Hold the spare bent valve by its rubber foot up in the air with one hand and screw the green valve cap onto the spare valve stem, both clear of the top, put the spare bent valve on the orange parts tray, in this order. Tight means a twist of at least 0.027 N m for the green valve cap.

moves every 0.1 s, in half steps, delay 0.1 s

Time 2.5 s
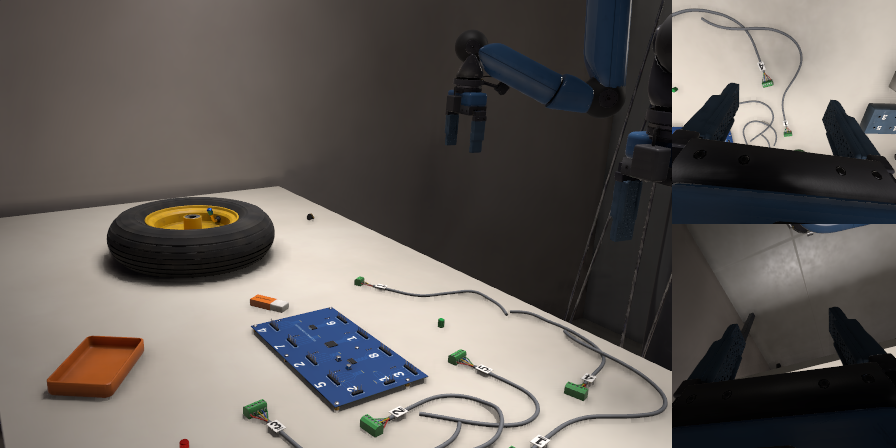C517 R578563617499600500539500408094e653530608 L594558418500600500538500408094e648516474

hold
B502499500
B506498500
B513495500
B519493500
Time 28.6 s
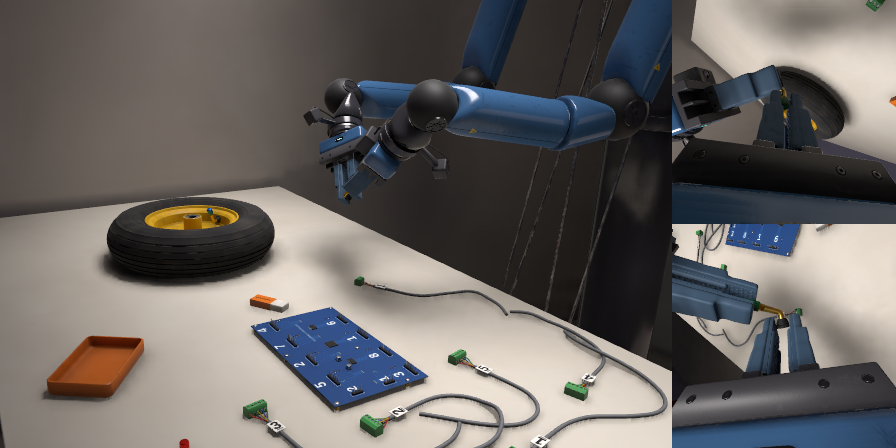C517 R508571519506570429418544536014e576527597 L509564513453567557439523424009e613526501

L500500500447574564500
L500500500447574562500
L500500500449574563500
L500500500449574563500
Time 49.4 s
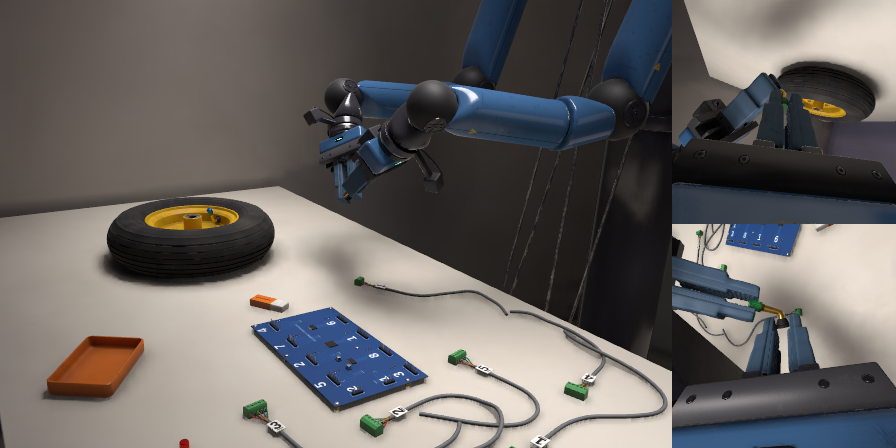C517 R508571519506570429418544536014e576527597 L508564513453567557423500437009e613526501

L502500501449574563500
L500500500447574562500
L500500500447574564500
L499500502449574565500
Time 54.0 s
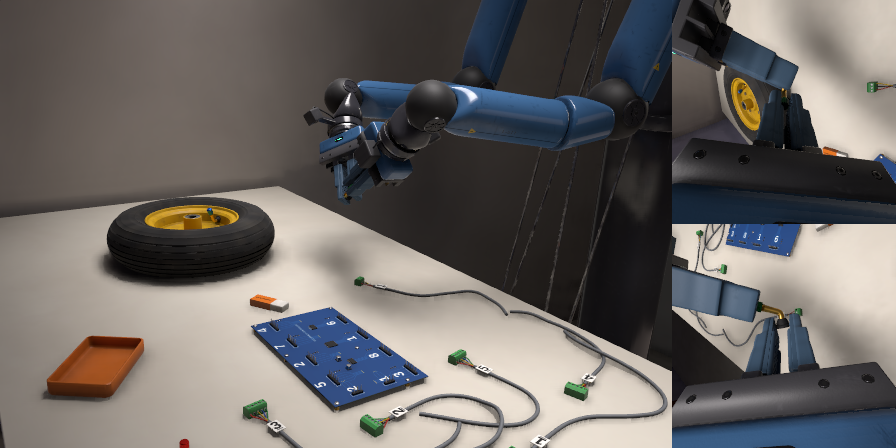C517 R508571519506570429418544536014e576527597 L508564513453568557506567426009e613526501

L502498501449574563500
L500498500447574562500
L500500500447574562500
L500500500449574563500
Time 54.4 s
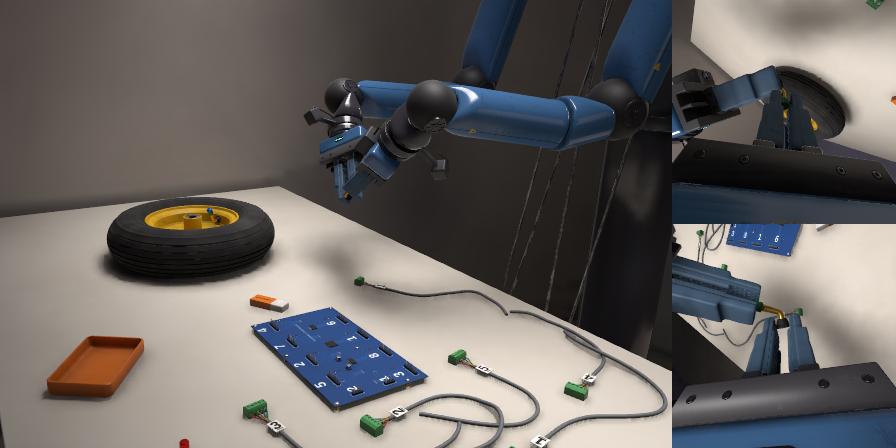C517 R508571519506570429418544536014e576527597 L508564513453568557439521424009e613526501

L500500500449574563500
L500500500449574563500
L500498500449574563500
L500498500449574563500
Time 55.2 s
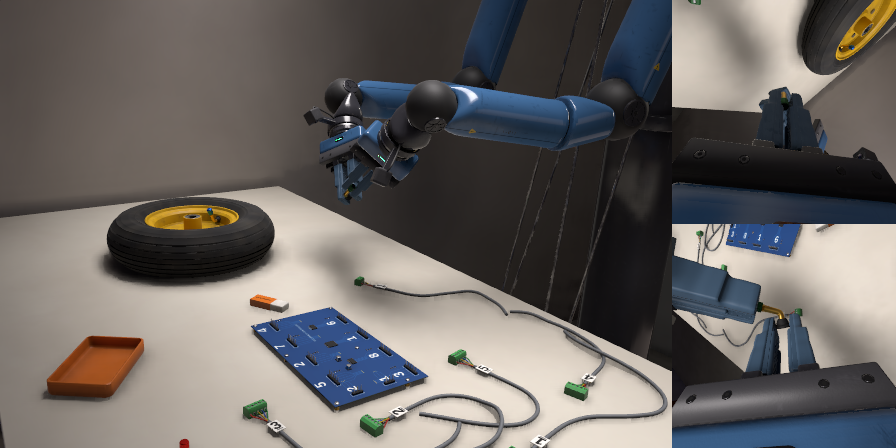C517 R508571519506570429418544536014e576527597 L508564513453568557435430530009e613526501

L502500501
L502500501498502501500
hold
L500500500500500500513
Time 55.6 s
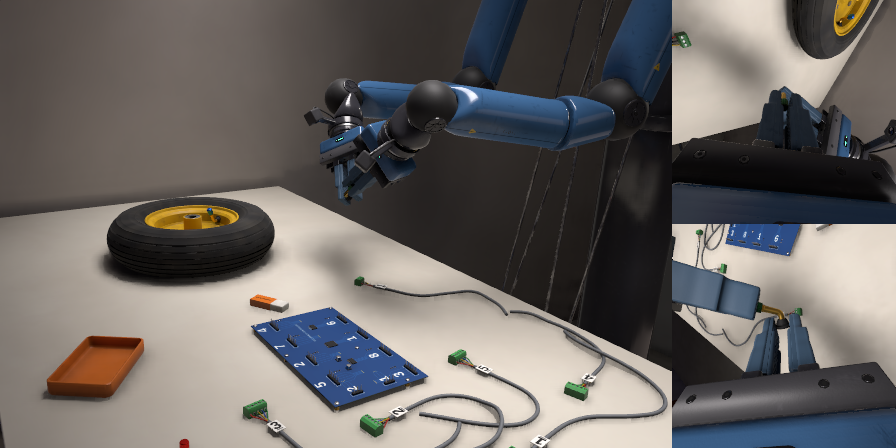C517 R508571519506570429418544536014e576527597 L508564513453568557448427544009e613526501

hold
hold
hold
L502498501
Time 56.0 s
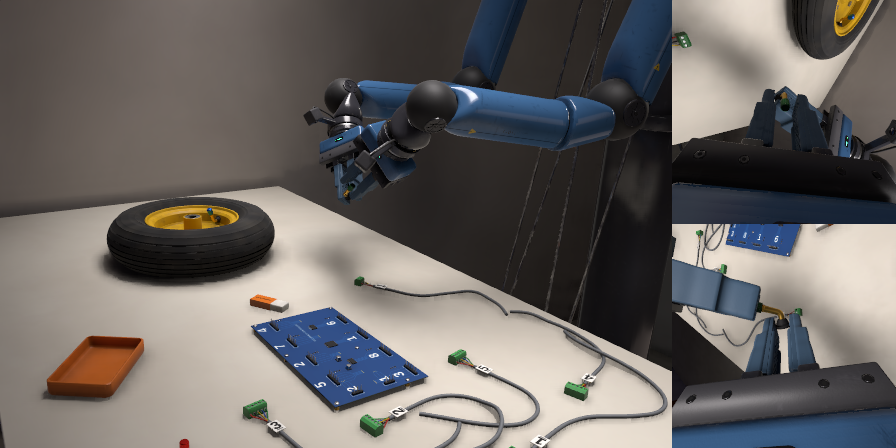C517 R508571519506570429418544536014e576527597 L508564513453567557448427544022e613526501

L505492495
R502498501 L511482489
R502492501 L518462480
R500482500 L522442473
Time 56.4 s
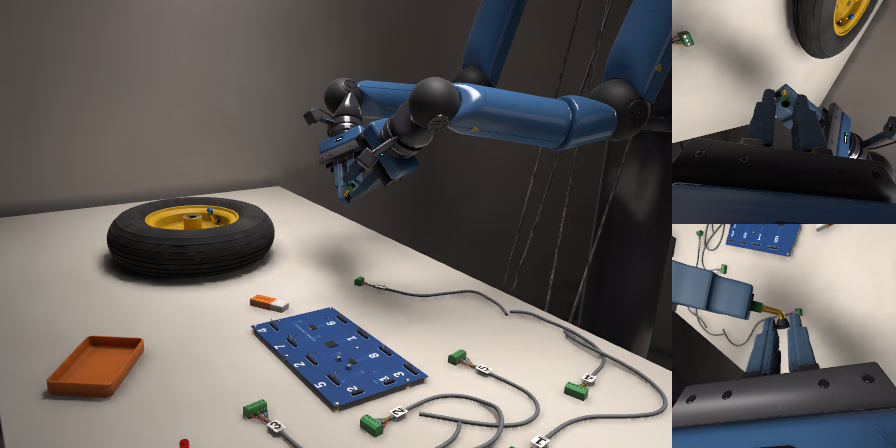C517 R508570519506570429418544536014e576527597 L510561512453568557448427544022e615527501

R500460500 L519424476
R500434500 L513410485
R500414500 L509402490
R500404500 L508400492
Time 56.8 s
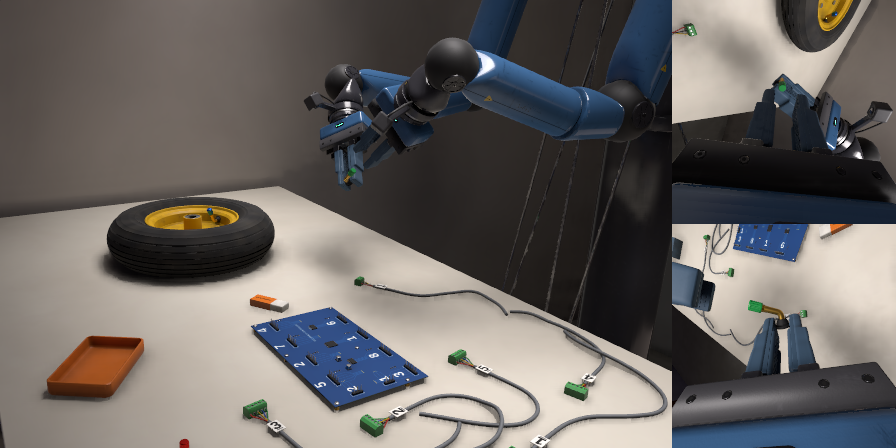C517 R508557519506570429418544536014e576527596 L514541507453568557448427544022e614526499

R500404500 L507400491
R500412500 L507406491
R501434498 L507426491
R501458498 L504448495
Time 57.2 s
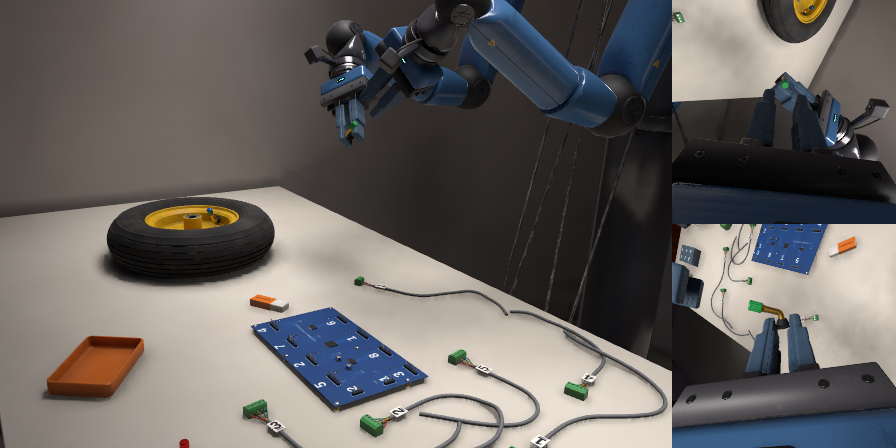C517 R508540520506570429418544536014e572525595 L516523505453568557448427544022e607523496

R500480500 L502472499
hold
hold
hold
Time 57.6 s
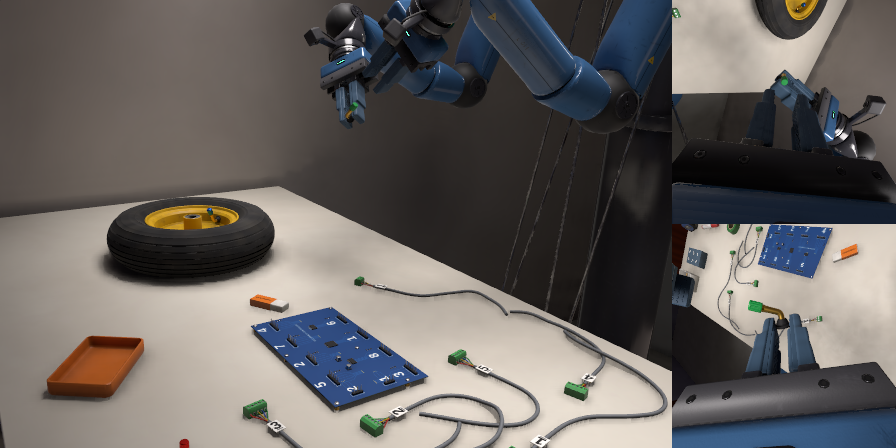C517 R508536519506570429418544536014e571525594 L516518505453568557448427544022e606523495

B501501502
B504502508
R501500498 B509505515
B514508523
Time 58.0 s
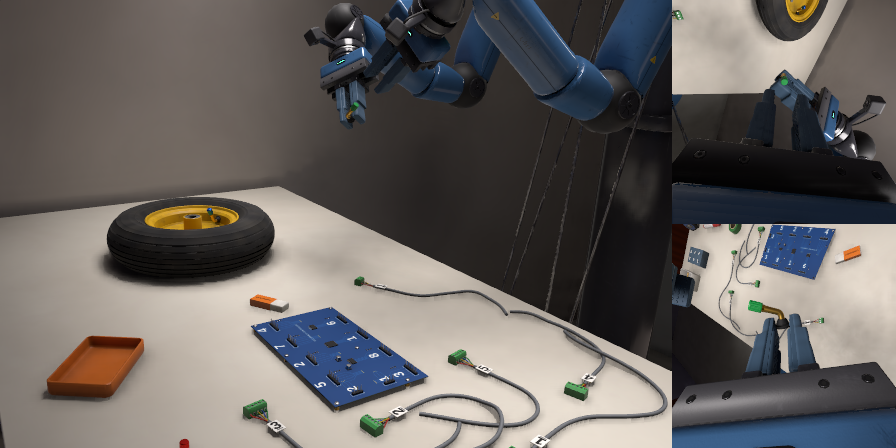C517 R508536515508570429417544534014e569525591 L517518501452568556447427543022e606523493

B519511531
R498502493 B522513539
B526515544
B528516549
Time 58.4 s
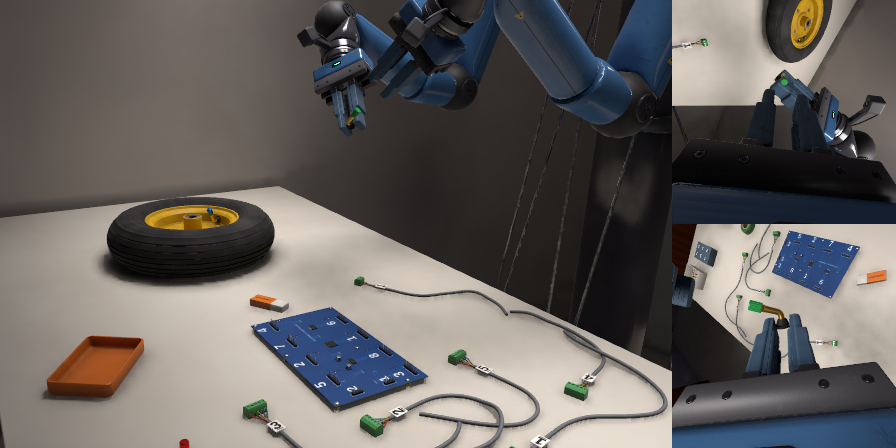C517 R508536491516570430413544524014e560525574 L518518478446568550442427536022e608523481

B530518553
B532519556
B533520557
B533520557
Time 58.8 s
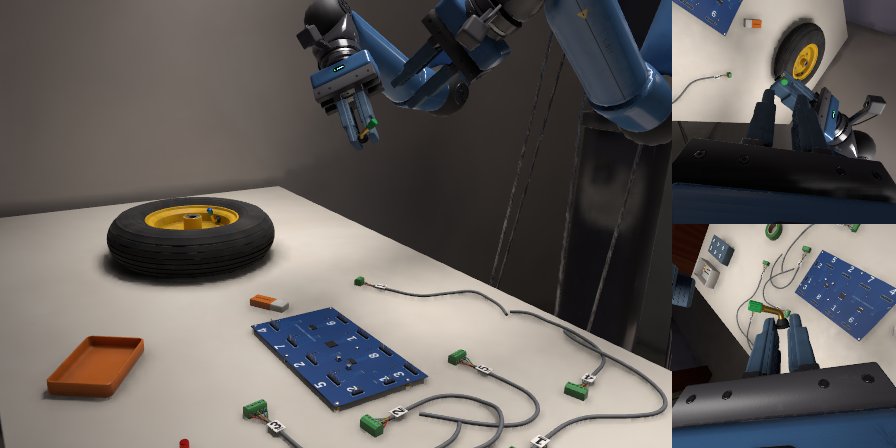C517 R513536457527570434411544509014e551525547 L525518446438568540437427526022e614523464

B532520557
B531519555
B529517551
B527515546
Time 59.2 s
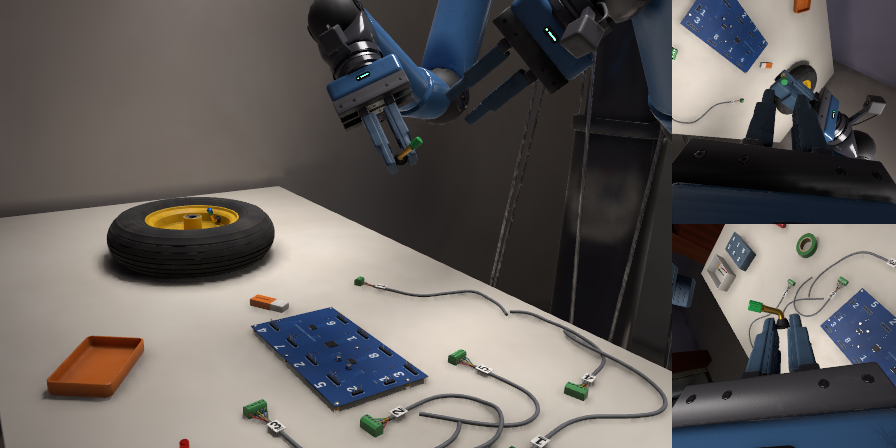C517 R524536424538570440410544494014e546525520 L538518415432567529434427515022e622523448

B524514541
B520512535
B516509528
B512506520
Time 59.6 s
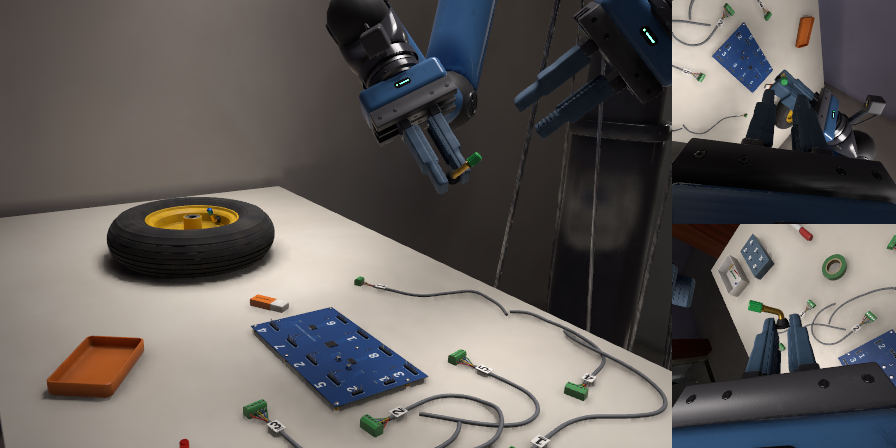C517 R534536404544570444411544485014e545525501 L549518396429567522432427508022e629523438

B507504512
hold
hold
hold
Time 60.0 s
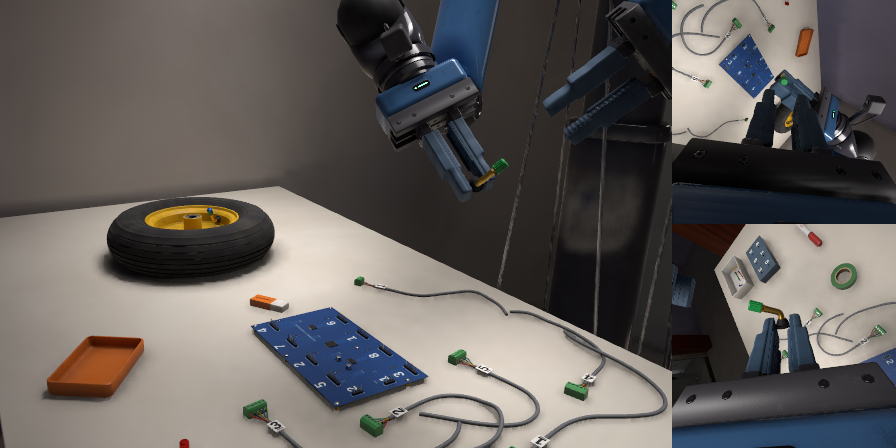C517 R536536401546570445412544483014e545525498 L551518393429567520432427506022e630523436

hold
hold
hold
hold
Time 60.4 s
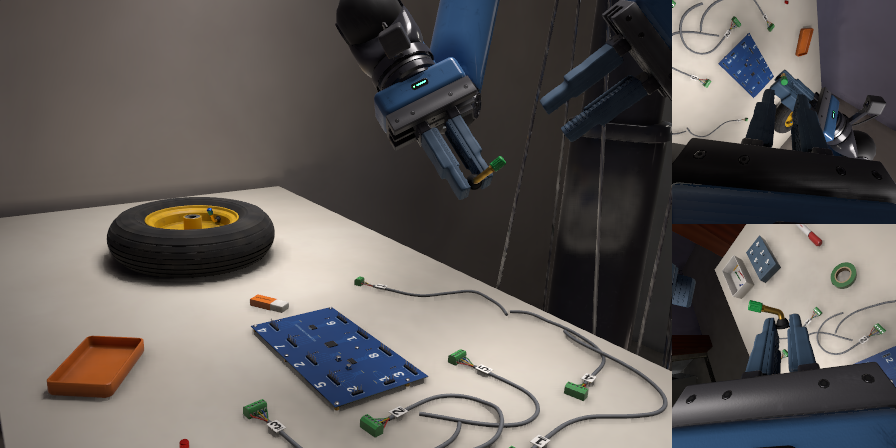C517 R536536401546570445412544483014e545525498 L551518393429568520432427506022e630523436

hold
hold
R499500502 L499500502
R500506500e500508500 L500506500e500508500
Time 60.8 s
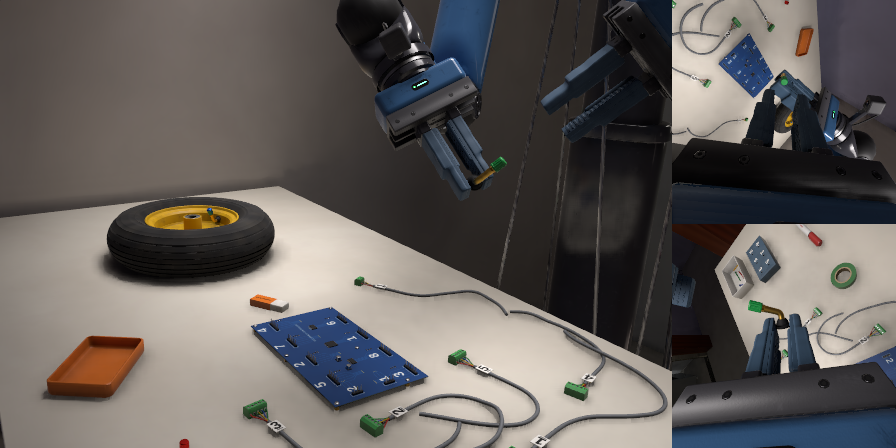C517 R536536401546570445412544483014e545525498 L551518393429568520432427506022e630523436

R500518500e500520500 L500518500e500520500
R500530500e500530500 L500530500e500530500
R500538500e500538500 L500538500e502538501
R500548500e501542502 L500548500e501542502
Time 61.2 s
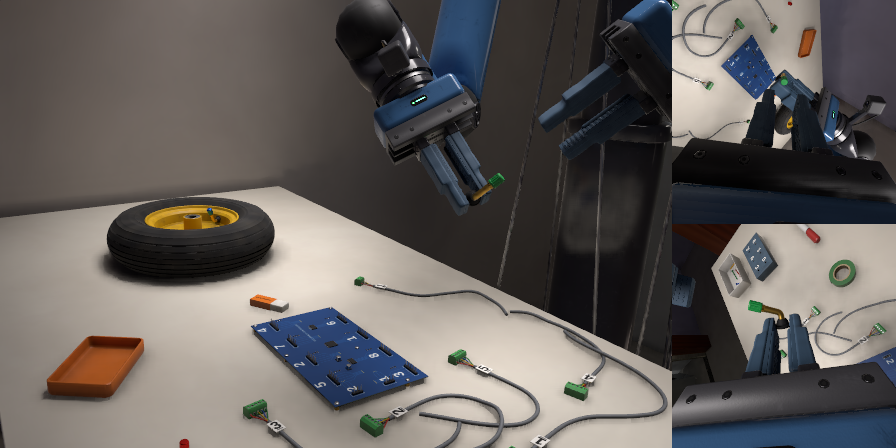C517 R536542401546570445412544483014e545531498 L551524393429568520432427506022e630529437

R500550500e501542502 L500550500e503544503
R500546500e501542502 L500546500e501542502
R502542501e502542501 L502542501e502542501
R502540501e500542500 L502540501e500542500
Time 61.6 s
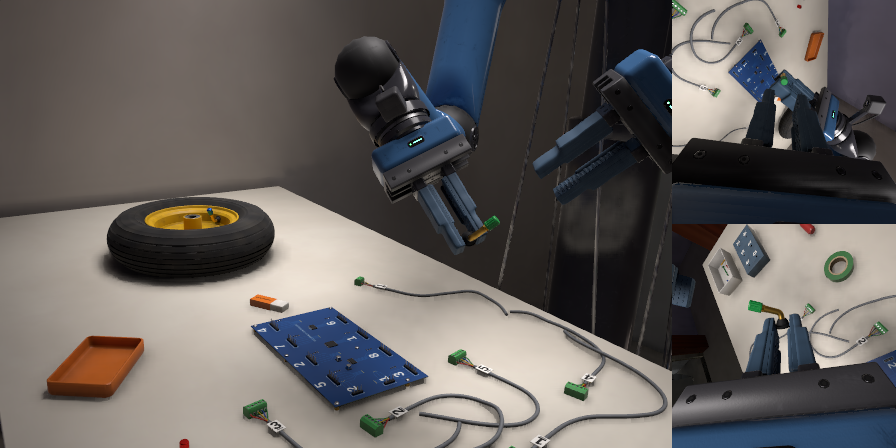C517 R536554401546570445412544483014e546540498 L551536393429568520432427506022e631538437

R500540500e500542500 L500540500e500542500
R500538500e500540500 L500538500e498540499
R499538502e500540500 L500538500e500540500
R499540502e500540500 L500540500e500540500
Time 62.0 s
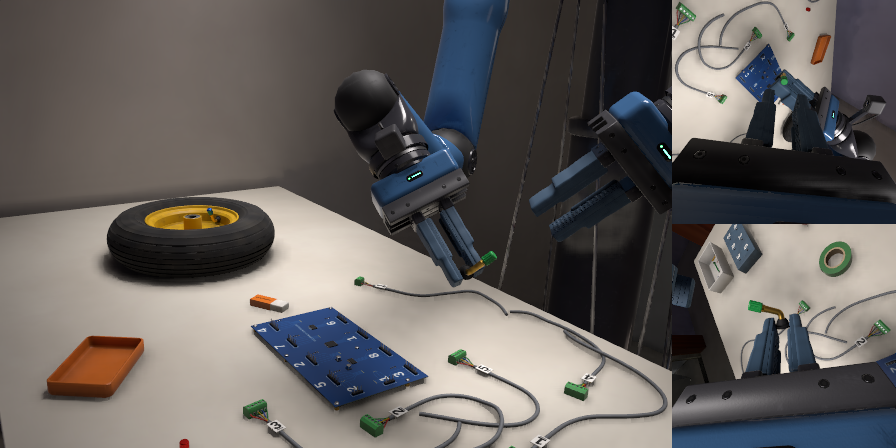C517 R536563401546570445412544483014e546549498 L551545393429567520432427506022e631547437

R500538500e500540500 L500538500e500540500
R500536500e500540500 L500538500e500540500
R500536500e500540500 L500538500e500540500
R500540500e500540500 L499540502e500540500
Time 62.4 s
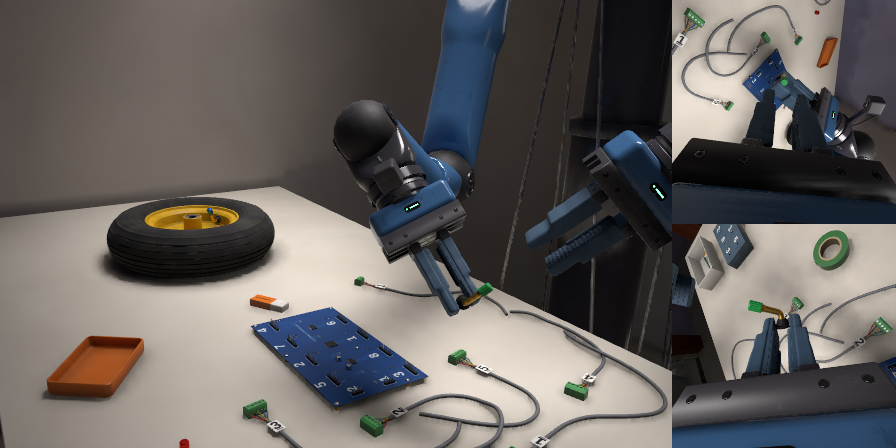C517 R536571401546570445412544483014e546558498 L551553393429567520432427506022e631556437

R500540500e500540500 L499538502e500540500
R500538500e500540500 L500538500e500540500
R500540500e500540500 L500540500e500540500
R502536501e500540500 L502536501e499540498
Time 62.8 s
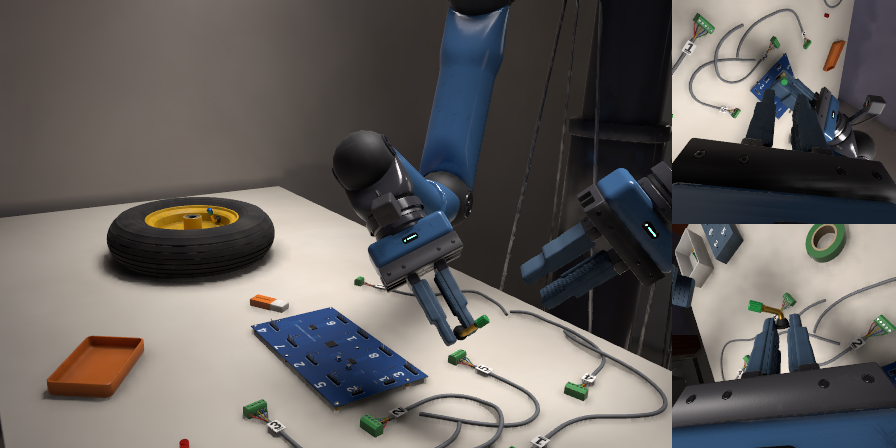C517 R536581401546570445412544483014e546567498 L551563393429568520432427506022e631565437

R502526501e499540498 L502526501e497538495
R500514500e499526498 L500514500e497524495
hold
hold
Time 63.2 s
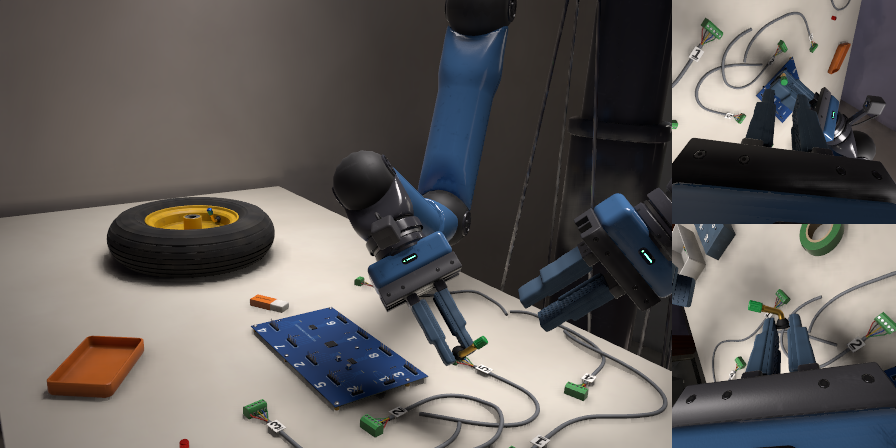C517 R536583401546570445412544483014e545572498 L551565393429567520432427506022e630570436

hold
hold
hold
R486502504501500502500
R468502510505502504500
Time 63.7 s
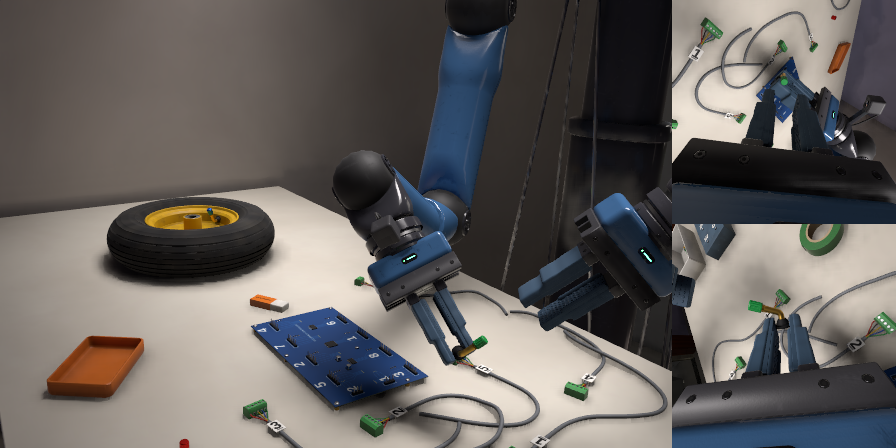C517 R536584401545570445412544483014e545572498 L551565393429568520432427506022e630570436

R444502516509504507500
R422504520511506511500
R408506524513506514500
R401506527515506514500
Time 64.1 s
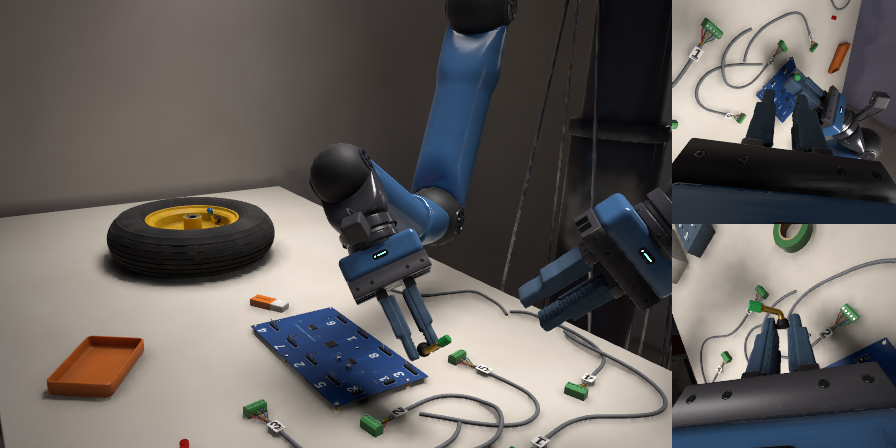C517 R519585405538577449408538489014e539570495 L551565393429568520432427506022e630570436

R399506528517508515500
R399504528515508514500
R399504526515506514500
R399504526514506516500
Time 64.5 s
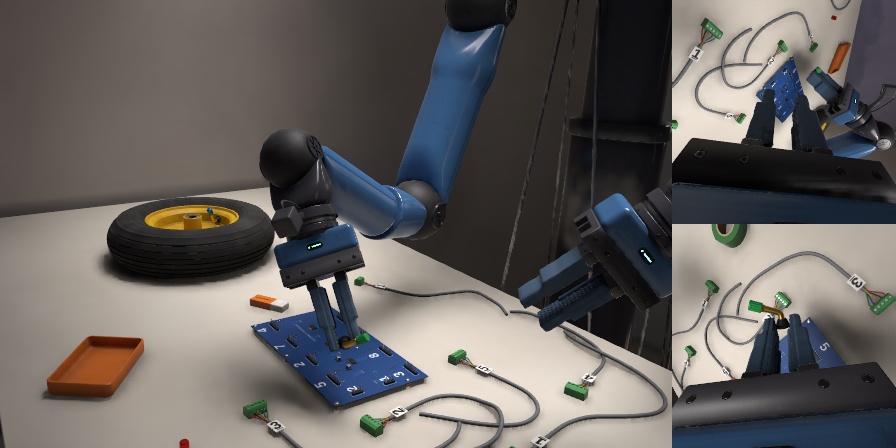C517 R500586410528585455405530497014e530566491 L551565393429568520432427506022e630570436

R399504528514508516500
R399504528514508516500
R399504528514508516500
R401504528514508516500
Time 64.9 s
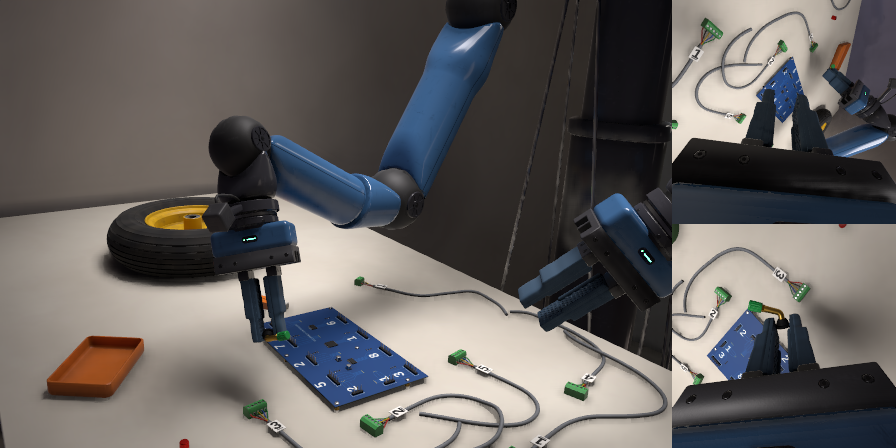C517 R474587417514593465402517506014e521560488 L551565393429568520432427506022e630570436

R401502528514508516500
R399502526514508516500
R399502526512508516500
R399502526512508516500
